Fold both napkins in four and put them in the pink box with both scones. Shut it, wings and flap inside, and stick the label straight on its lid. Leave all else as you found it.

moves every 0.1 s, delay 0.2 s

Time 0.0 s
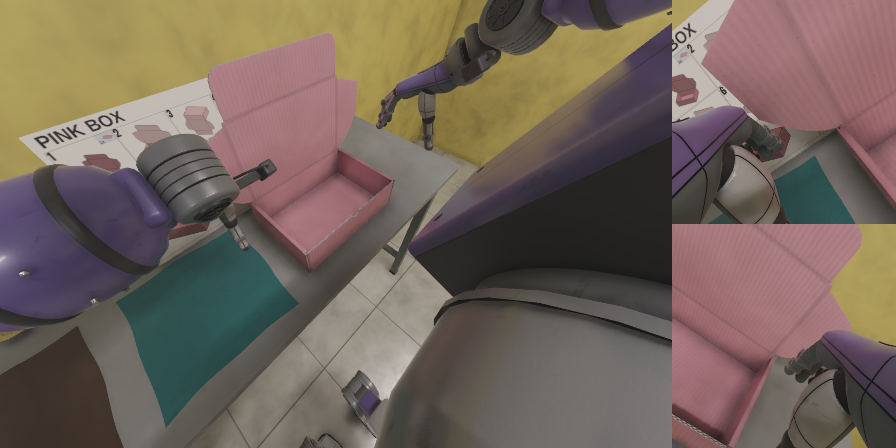C553 R536567359500600500427500569096t515488623i521606624m504606625r487607622e588476294 L448589314500600500572500431096t515512623i521394624m504394625r487393622e413544242 E454553

hold
E510498
E534494
E567488
E599482
E620478
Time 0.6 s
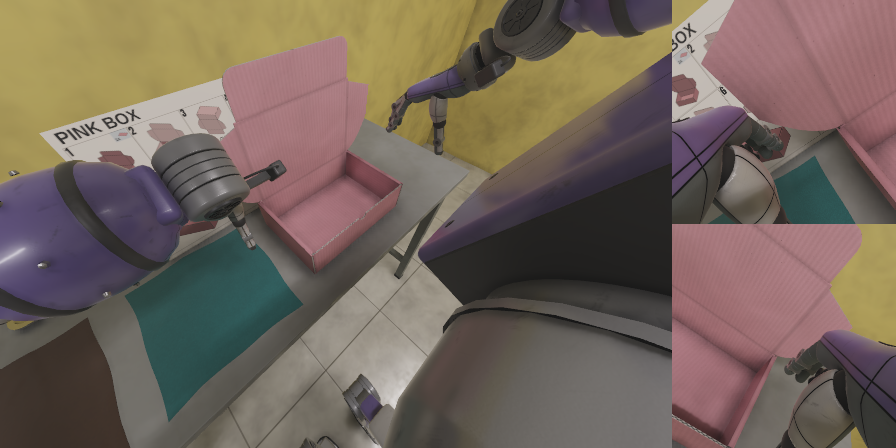C553 R545568356500600500433500574096t515488623i521606624m504606625r487607622e592476287 L454589317500600500567500426096t515512623i521394624m504394625r487393622e414544248 E458553

E626477
E614479
E587484
hold
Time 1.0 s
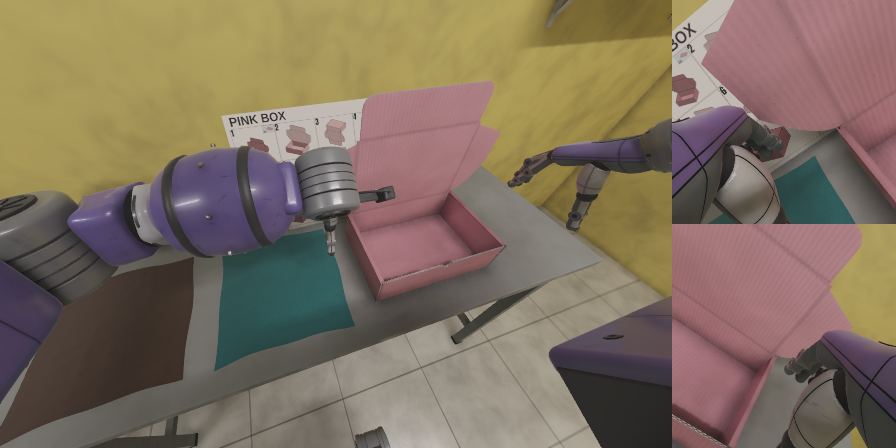C547 R599569319500600500476500597096t515488623i521606624m504606625r487607622e608478237 L500591328500600500524500403096t515512623i521394624m504394625r487393622e432546286 E486547

hold
hold
hold
hold
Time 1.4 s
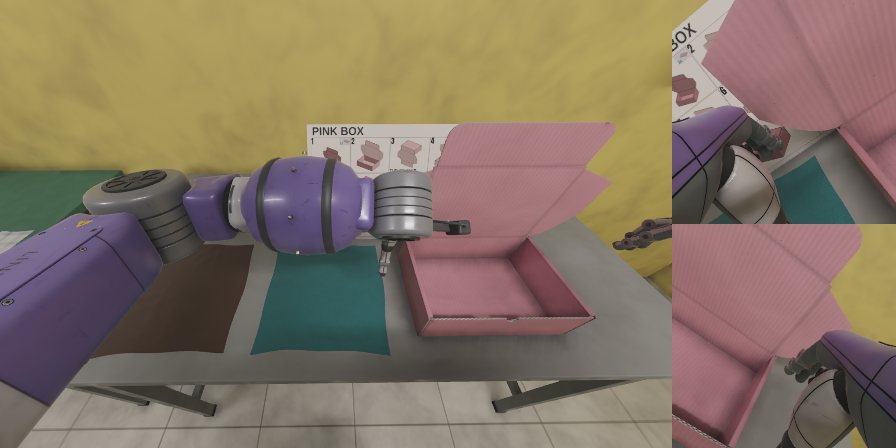C545 R617570294500600500498500600096t515488623i521606624m504606625r487607622e606479212 L523592325500600500501500400096t515512623i521394624m504394625r487393622e447547299 E500545

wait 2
B498501500
B488503500
B473507499
B461510499
B458511499
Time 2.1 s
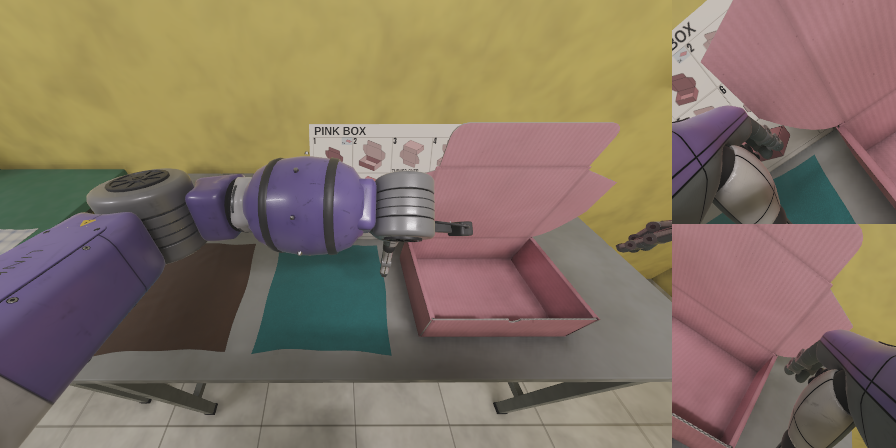C545 R617571293500600500499500600096t515488623i521606624m504606625r487607622e606478210 L523592325500600500501500400096t515512623i521394624m504394625r487393622e447547298 E500545

B465509499
B482505499
hold
hold
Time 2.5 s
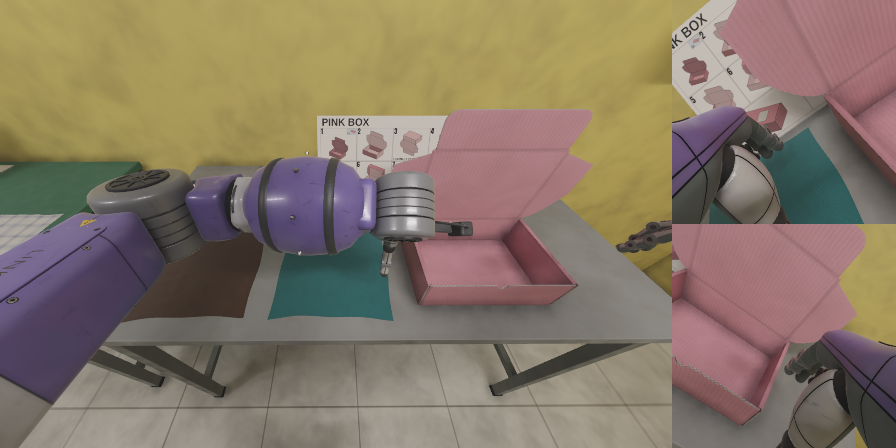C545 R617570294500600501499499600096t515488623i521606624m504606625r487607622e607479213 L523591325500600501501501400096t515512623i521394624m504394625r487393622e448547301 E500545

hold
hold
hold
hold
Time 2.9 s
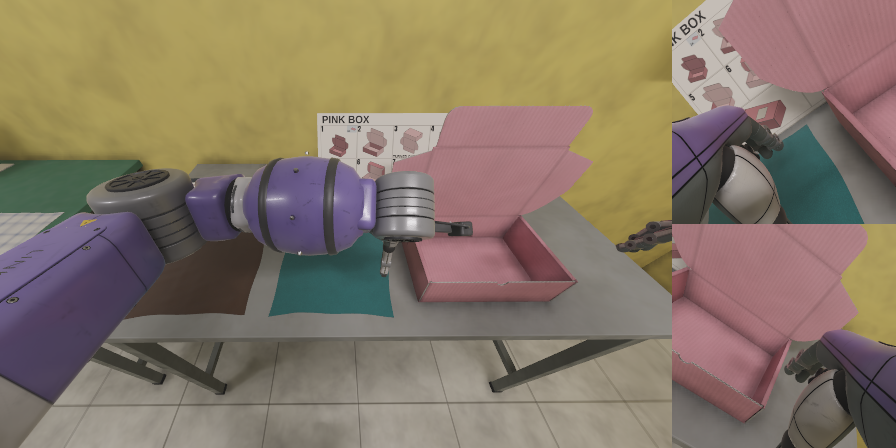C545 R617570293500600500499500600096t515488623i521606624m504606625r487607622e606479211 L523592325500600500501500400096t515512623i521394624m504394625r487393622e447547299 E500545

hold
hold
hold
hold
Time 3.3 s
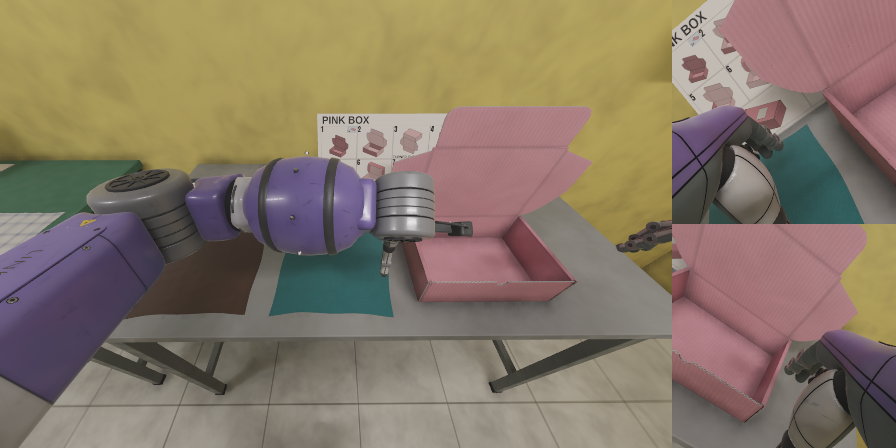C545 R617570293500600500499500600096t515488623i521606624m504606625r487607622e606479211 L523592325500600500501500400096t515512623i521394624m504394625r487393622e447547299 E500545

R500501500 L500501500
Re503495504 L500502500e500497498
R500501500e506492507 Le500493496
Re507489508 Le500490495
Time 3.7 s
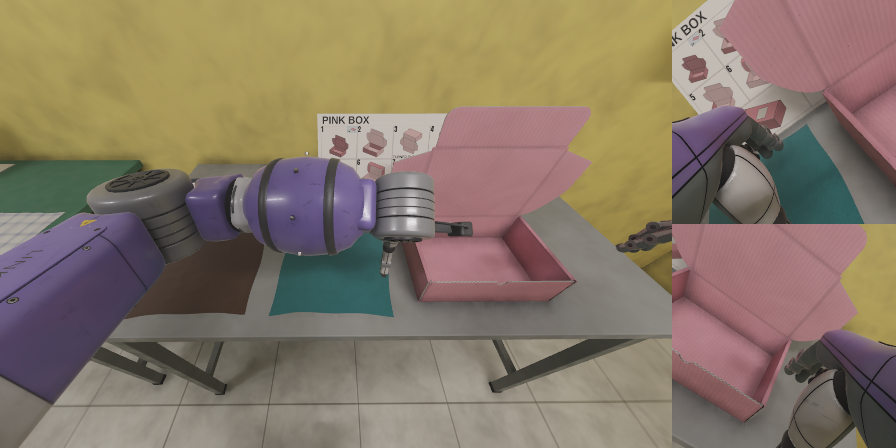C545 R617571294500600500499500600096t515488623i521606624m504606625r487607622e606479211 L523592325500600500501500400096t515512623i521394624m504394625r487393622e447547300 E500545

R500503500e508489510 Le500490494
Re509488511 Le500488493
Re509487511 Le500486492
R500500500e509487512 Le501485491
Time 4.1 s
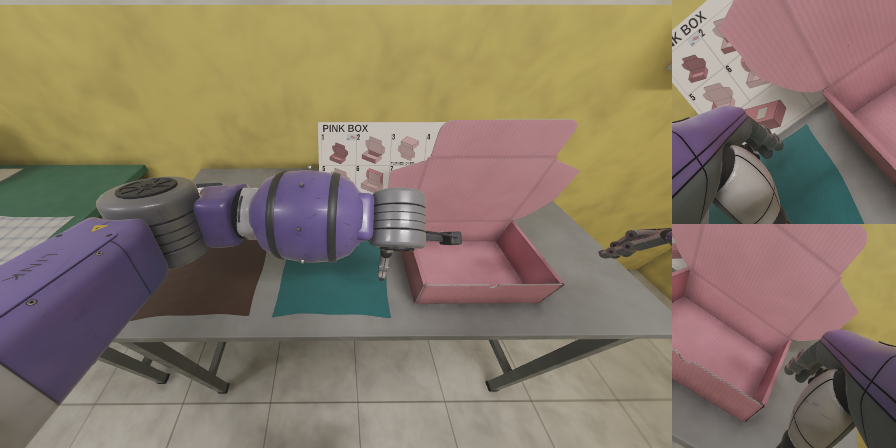C545 R617578296500600500499500600096t515488623i521606624m504606625r487607622e609482216 L523599327500600500501500400096t515512623i521394624m504394625r487393622e447551300 E500545

Re509488511 Le501485491
R500500500e508490510 Le502486491
Re506491509 Le502488492
R500499500e504493507 L500499500e501490493
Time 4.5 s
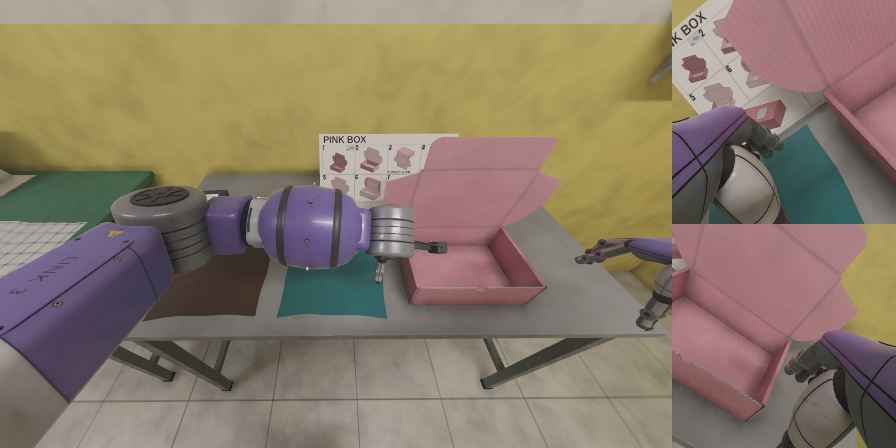C545 R617588300500600500499500600096t515488623i521606624m504606625r487607622e613487225 L523609332500600500501500400096t515512623i521394624m504394625r487393622e448554301 E500545

Re503495504 Le501492495
hold
hold
hold
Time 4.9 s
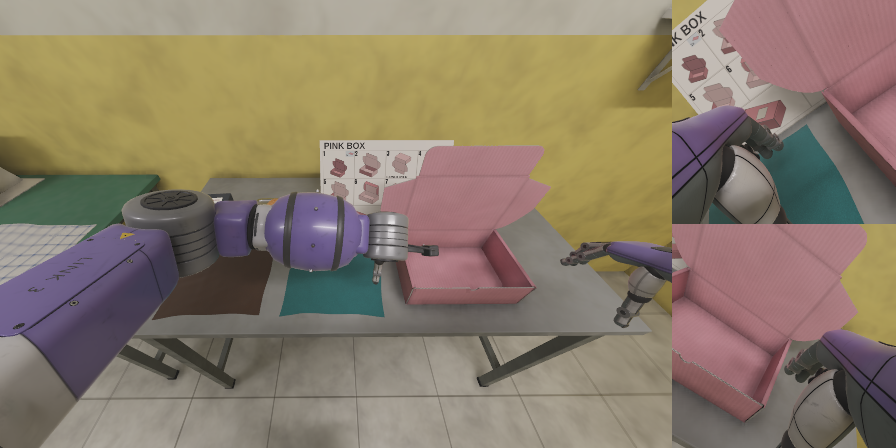C545 R617594303500600500499500600096t515488623i521606624m504606625r487607622e615489231 L523615335500600500501500400096t515512623i521394624m504394625r487393622e449555301 E500545

hold
hold
L496499500m500501500r500501500
L480499502t500494501i500506501m500506500r500506500
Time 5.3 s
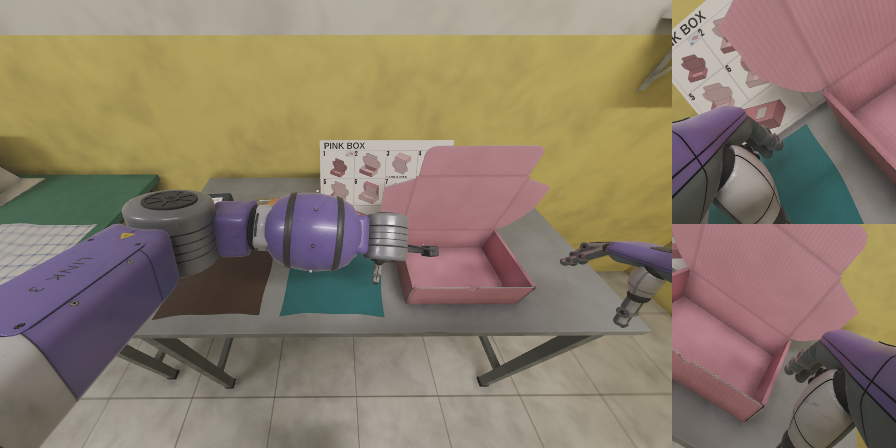C545 R617593303500600500499500600096t515488623i521606624m504606625r487607622e615489231 L523615335500600500501500400096t515512623i521394624m504394625r487393622e449555301 E500545

L462499505t500489501i500511501m500512500r500512500
L453499506500501500500t500488501i500512501m500512500r500512500e455493494
L453499506t500491500m500506500r500506500e456491491
L453499506500501500500t500488501i500506501m500503500r500505500e456492489
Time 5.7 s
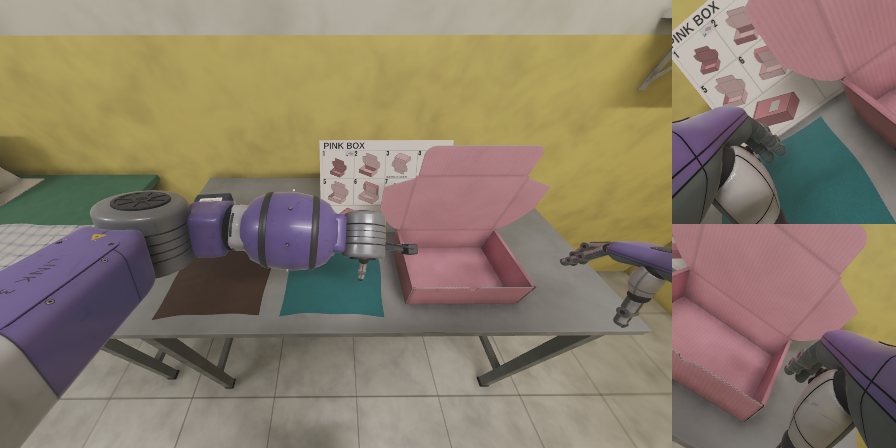C545 R617593303500600500499500600096t515488623i521606624m504606625r487607622e615489231 L512615336500600500501500400086t515504624i521403626m504402625r488402622e440555300 E500545

L453500506t500498500i500501500m500502500r500502500e457493486
L452500506500501500500t500494500i500502500r500504500e459493484
L453498506t501480499i500510500m500506500e461491482
L453500505t500501500i500502500m500503500e463492480
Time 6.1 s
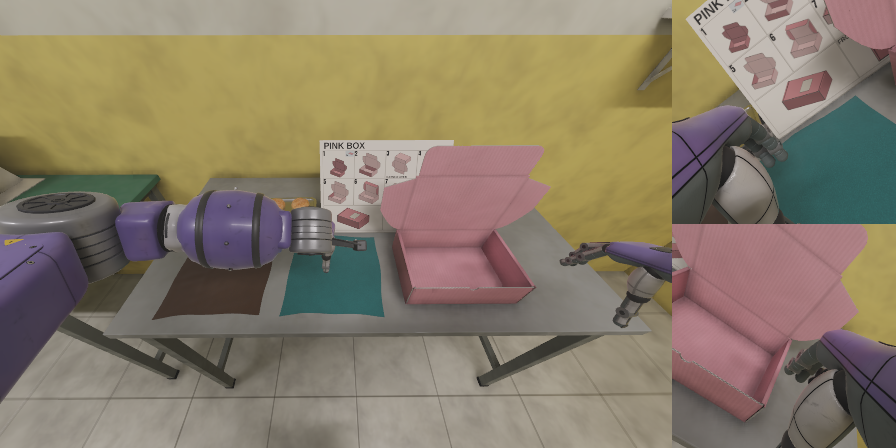C545 R617594303500600500499500600096t515488623i521606624m504606625r487607622e615489231 L492615338500600501499501400071t515494625i521409626m504408625r488408622e422552295 E500545

L455499505e467492479
L473499503500501500500
L491500501
hold
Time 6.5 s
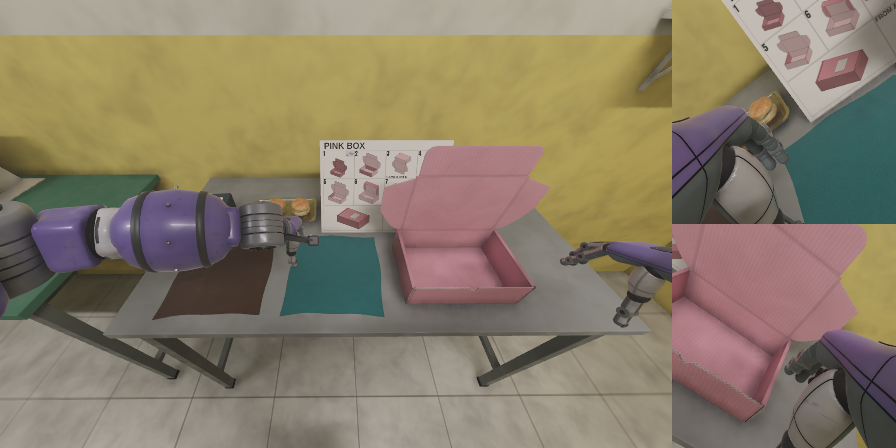C545 R617593303500600500499500600096t515488623i521606624m504606625r487607622e615489231 L473614341500600501499501400066t515493625i521412626m504411625r488410622e406548286 E500545

L501500501
hold
R499500501501500500500
R497501505503500501500
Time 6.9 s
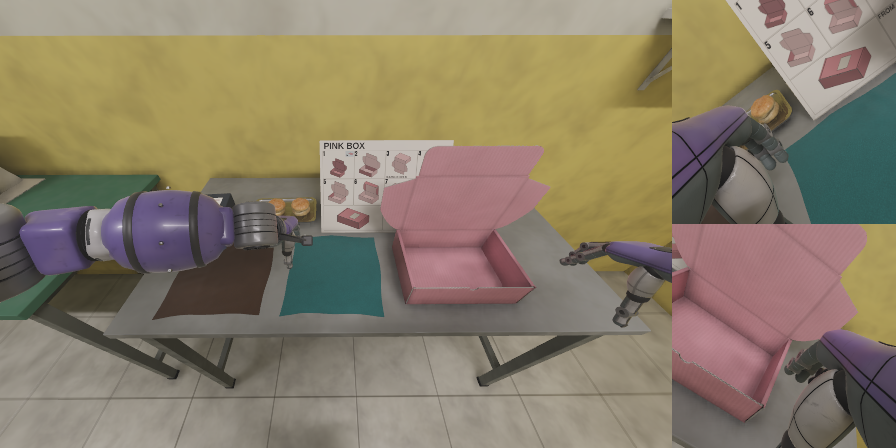C545 R617594303500600500499500600096t515488623i521606624m504606625r487607622e615489231 L472614341500600501498501400069t515495625i521411626m504411625r488410622e404548285 E500545

R495502510506501502500
R492502517510502503500
R490502522513503504500
R488502525515504505500e515530492
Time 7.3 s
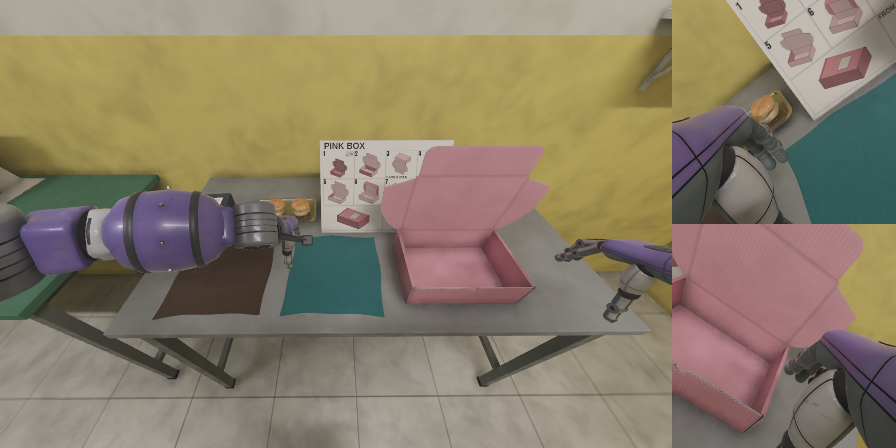C545 R615594307498600506500494600096t515488623i521606624m504606625r487607622e616491231 L472614341500600501498501400069t515495625i521411626m504411625r488410622e404548285 E500545

R487502528516505505500e516536493
R485502532517507505500e516543496
R484502533517509504500e514547500
R482504532515511504500e512551503
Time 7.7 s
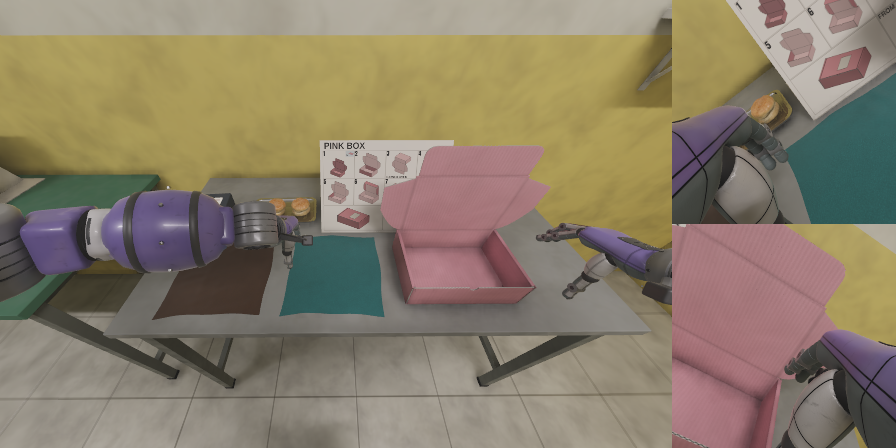C545 R610595319492595529508472596096t515488623i521606624m504606625r487607622e622503229 L472614341500600501498501400069t515495625i521411626m504411625r488410622e404548285 E500545

R478505532512512504500e508556510
R474507531508513504500e504558515
R469510527504512504500
R461510525500510503500
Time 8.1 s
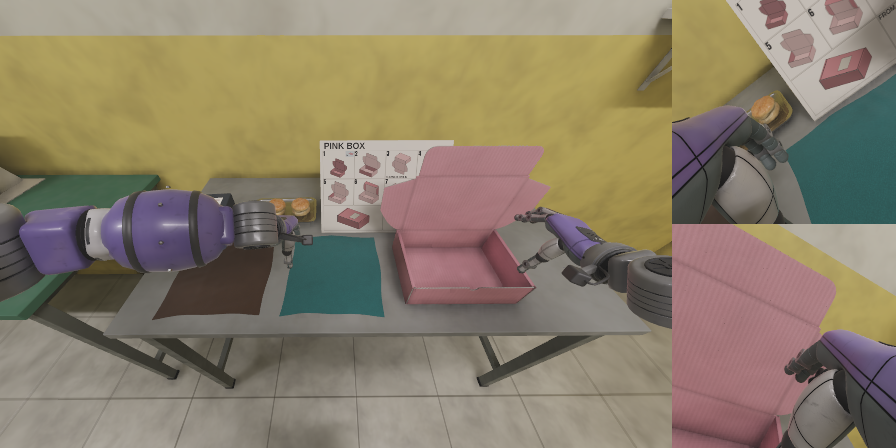C545 R601596333493588548525455586096t515488623i521606624m504606625r487607622e627524230 L472614340500600501498501400069t515495625i521411626m504411625r488410622e404547285 E500545

R453513520495507503500e488553531
R446511516491504502500e482547537
R441508511488500501500e478540540
R437506505486496500500
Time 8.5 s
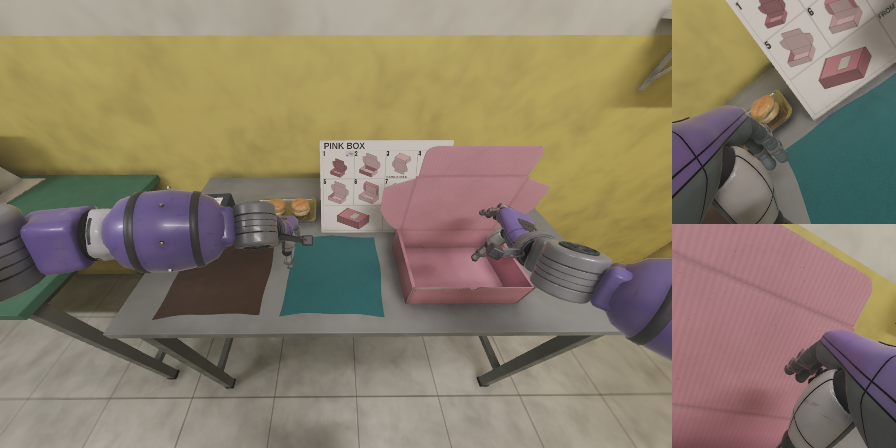C545 R584601343495589546538459583096t515488623i521606624m504606625r487607622e624548241 L472614341500600501498501400069t515495625i521411626m504411625r488410622e404548285 E500545

R435502500485492499500
R437497495486489497500
R440494490486487496500
R445492487487486496500e469514533
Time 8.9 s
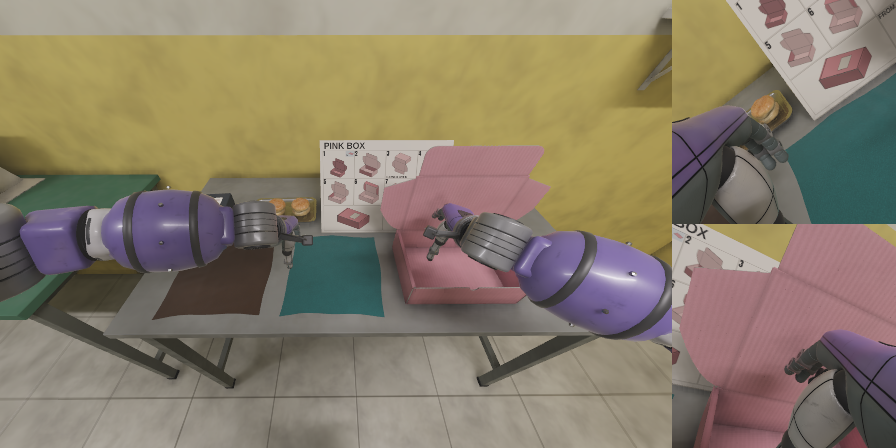C545 R557603343493596527532477592096t515488623i521606624m504606625r487607622e614563258 L472614341500600501498501400069t515495625i521411626m504411625r488410622e404548285 E500545

R452491486489486496500e472510528
R460491486491487496500e475506523
R469492488493488496500e480502519
R478493490495491496500e485501514
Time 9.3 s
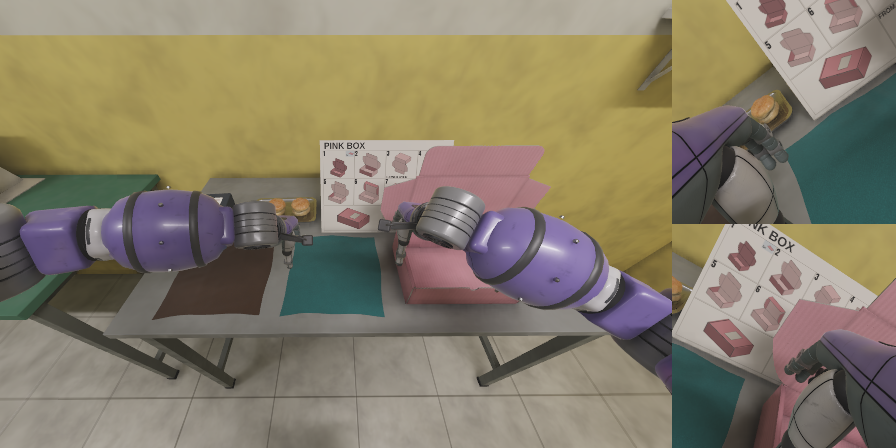C545 R535600337496600508511492599096t515488623i521606624m504606625r487607622e601569272 L472614341500600501498501400069t515495625i521411626m504411625r488410622e404548285 E500545

R487496494497494498500e490501509
R494497497498497499500
hold
R500499500 L500499500
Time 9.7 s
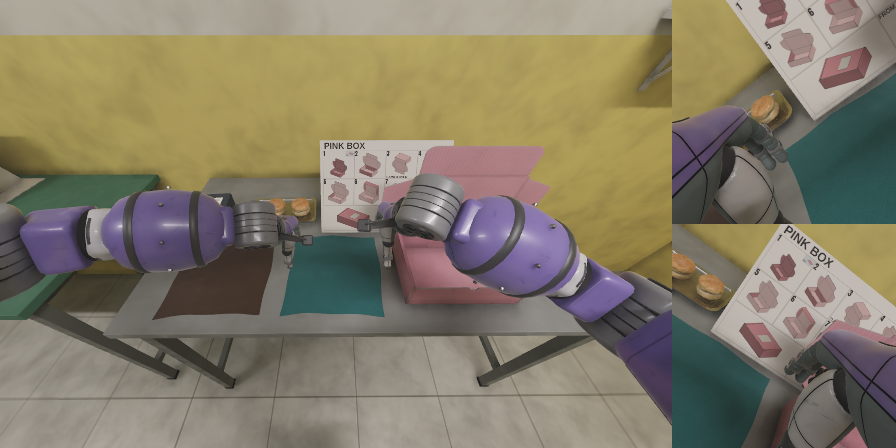C545 R526597333500600501499499600096t515488623i521606624m504606625r487607622e594570278 L472614341500600501498501400069t515495625i521411626m504411625r488410622e404548285 E500545

hold
hold
R499520508t500505501i500495501m500494500r500494500 L500507503
R498540515500501500500t500511501i500489501m500489500r500489500 L500515505
R498550518500502501500t500511501i500488501m500488500r500488500 L501519506
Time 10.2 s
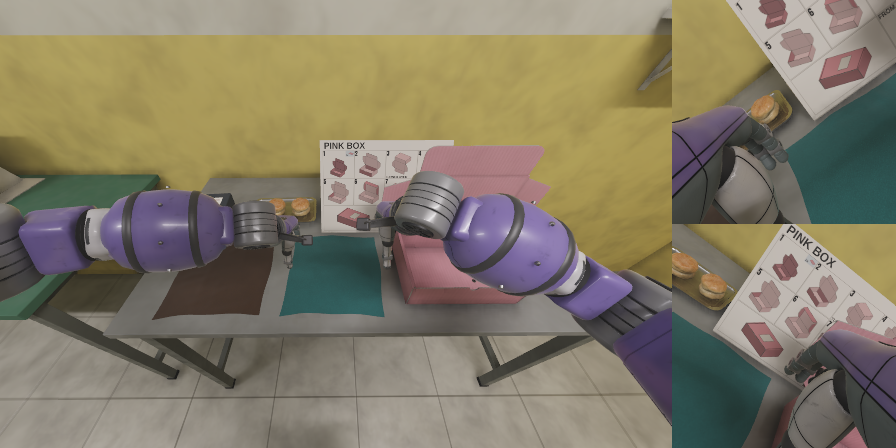C545 R526597333500600501499499600096t515488623i521606624m504606625r487607622e594570279 L472614341500600501498501400069t515495625i521411626m504411625r488410622e404548285 E500545

R499548518501502501500t500511500i500490500m500489500r500489500 L500518506
R499547515t500511501i500495501m500497500r500494500e491513495 L500521505501499500500
R499546513501501500500t500502500i500499500m500499500r500499500e490512496 L500525505
R499542510t500506500i500498500m500498500r500499500e490512495 L500529505
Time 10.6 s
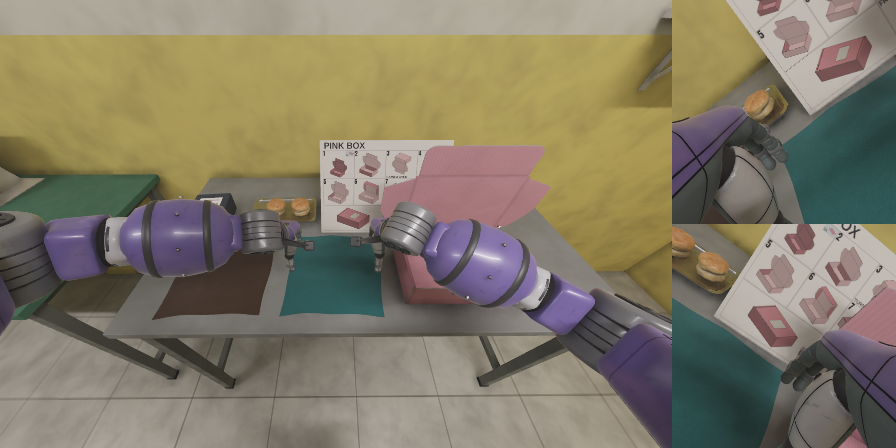C545 R525618340500600500501500600075t515502624i521591626m504592625r488592622e590577276 L472622343500600501498501400069t515495625i521411626m504411625r488410622e406551286 E500545

R499538506t501518499i500489500m500493500e491512494 L500531504
R500523502t500499500i500499500m500497500e495507497 L501520502
R500508500 L500507500
Rm500502500 L500500500500500500500
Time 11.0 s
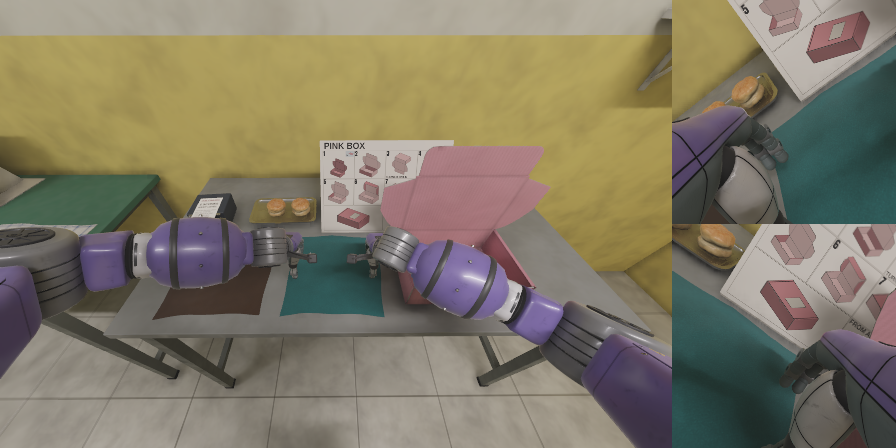C545 R525635344500600501502499600057t516515625i521585626m504588625r488590622e586582274 L472634345500600501498501400069t515495625i521411626m504411625r488410622e410557286 E500545

hold
hold
R500501500 L500501500
R500506500 L500505500
R500511500 L500510500
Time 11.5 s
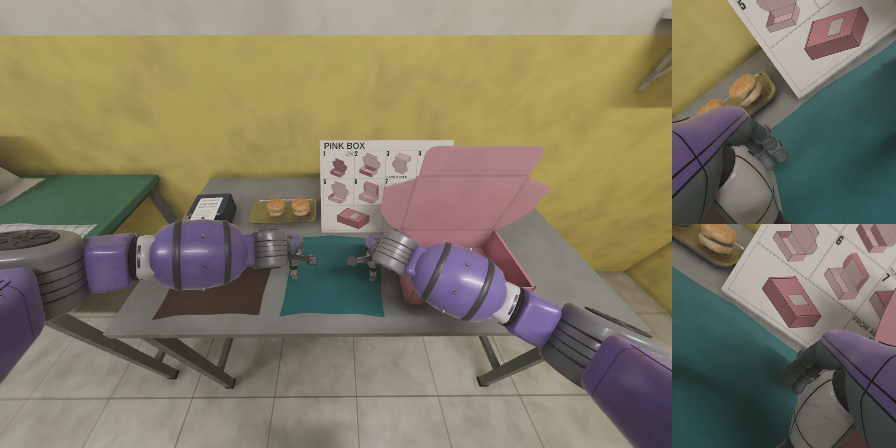C545 R525635344500600501502499600070t515505625i521589626m504589625r488590622e586582274 L473635345500600501498501400069t515495625i521411626m504411625r488410622e410558286 E500545

R500513500 L500513500
R500512500 L500512500
R500510500 L500510500
R500508500 L500508500
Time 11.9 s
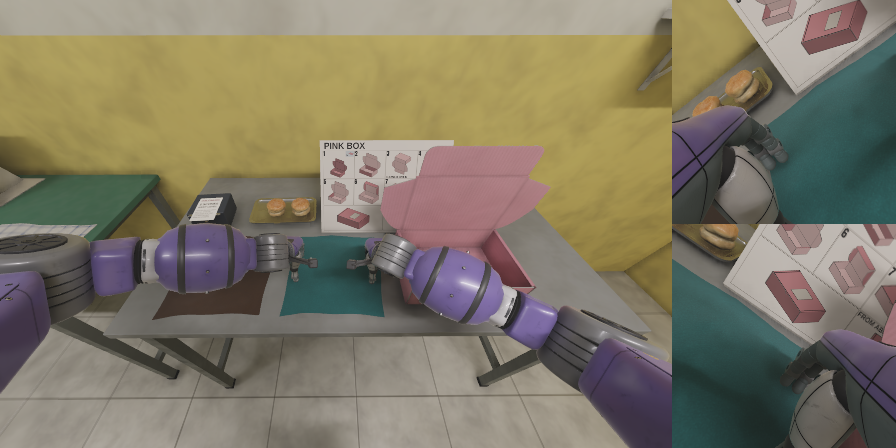C545 R525639344500600501502499600070t515504625i521589626m504589625r488590622e585583273 L473638345500600501498501400069t515495625i521411626m504411625r488410622e411560286 E500545

R500507500 L500507500
R500506500 L500506500
R500508499t500504500i500499500m500499500r500495500 L500507499i500498500r500502500
Rt501511500i500496500m500497500 Lt500494500i500501500m500502500r500505500
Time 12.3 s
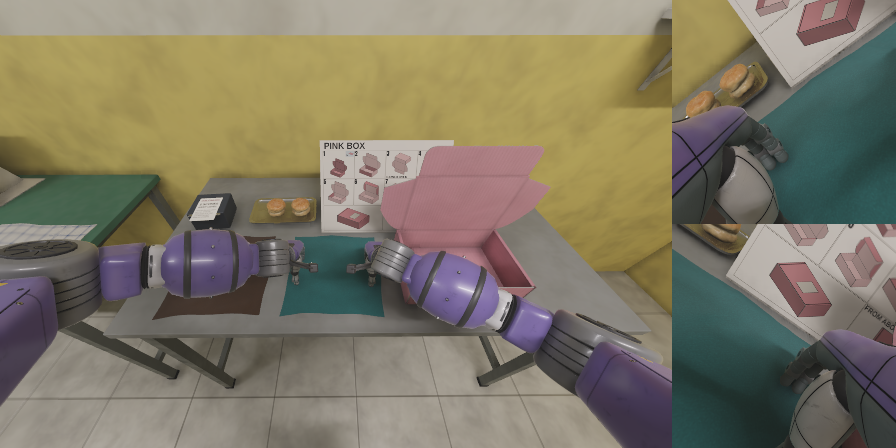C545 R525642345500600501502499600070t515504625i521589626m504589625r488590622e584585273 L473642345500600501498501400069t515496625i521411626m504411625r488410622e412562285 E500545

Rt501517500i500492500m500495500r500495500 Lt501489500i500505500m500503500
Rt502521499i500490500m500493500r500497500 Lt501482499i500509500m500506500
R501507500t503535494i500483498m500489499r500496500 L499507500t503468496i500517499m500510499r500502500
Rt505543489i499477496m500485498r500494500 Lt504457489i499524496m500515498r500505500
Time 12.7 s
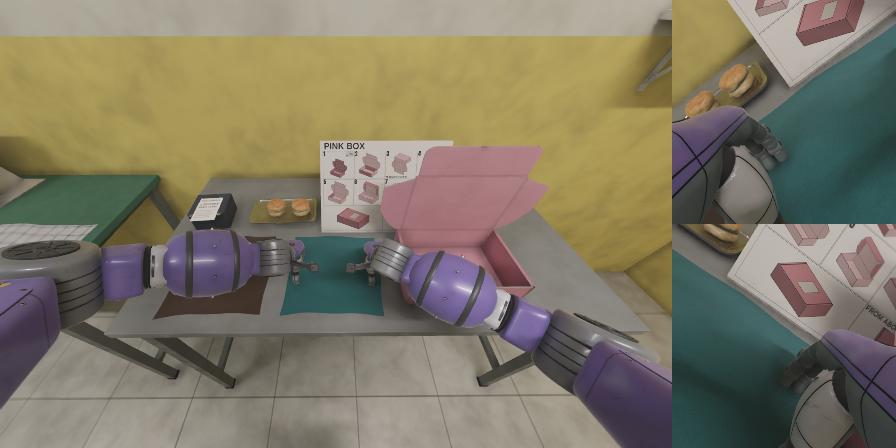C545 R525642345499600501502499600065t514506624i521585626m504587625r488585622e584585273 L473642346500600501498501400068t514495624i521412626m504412625r488414622e413563286 E500545

Rt504536487i499476494m500483497r500490500 Lt504462488i499526495m500516498r500509500
Rt503522490i500479494m500483497r500487500 Lt502475489i500524494m500517497r500513500
Rt501511496i500485496m500487499r500486500 Lt501487495i500516496m500514498r500515500
Rt501511496i500484496m500490499r500489500 Lt501490496i500515496m500511499r500513500
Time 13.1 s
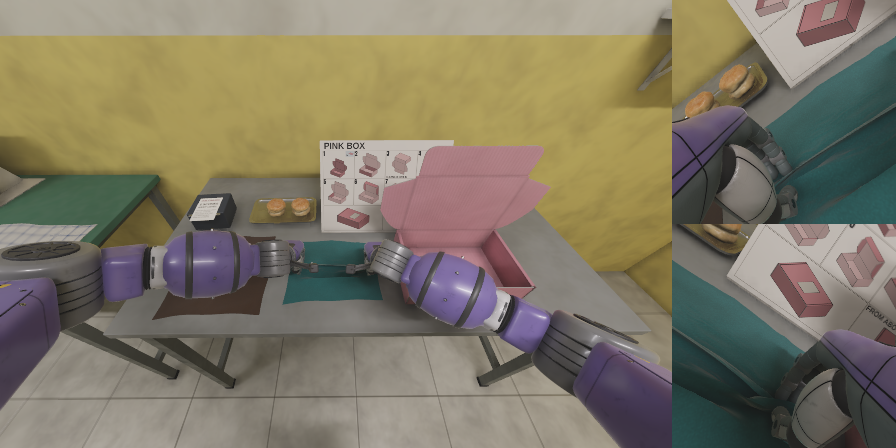C545 R525643345499600502502498600003t518549616i520563622m504570623r488579622e584585272 L473642346500600502498502400007t518453616i520435623m504428623r488420622e412563285 E500545

R501504499t501512495i499483495m501492499r500492500 Lt501488495i499516495m500508499r500509500
Rt501515493i499481494m501491498r500494500 Lt501486494i499518494m501508499r500506500
Rt501516492i499480493m501490497r500495500 Lt501485493i499519494m501507499r500505500
Rt501517491i500479492r500495500 Lt501484492i500520493r500505500
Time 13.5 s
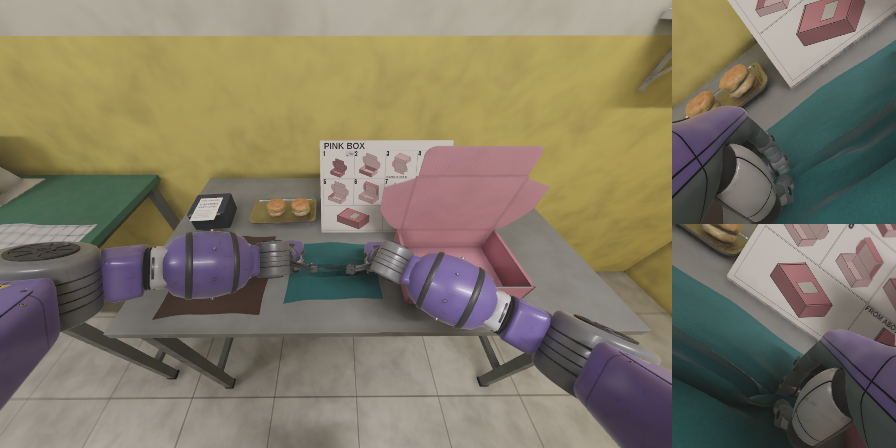C545 R525643345499600502502498600000t518550616i521562624m504560623r488564622e584585272 L473642346500600502499502400000t518449616i521438623m504442622r488436622e412563285 E500545

R502507499t502518490i500478491m500489496r500496500 Lt502483491i500522492m500508498r500505500
Ri500477491r500497500 L498507499t502482490i500522491m500508497
R501508499t502519490 Li500523491r500503500
R502508499t502520489m500489495r500498500 Lt502481489i500524491m500507497
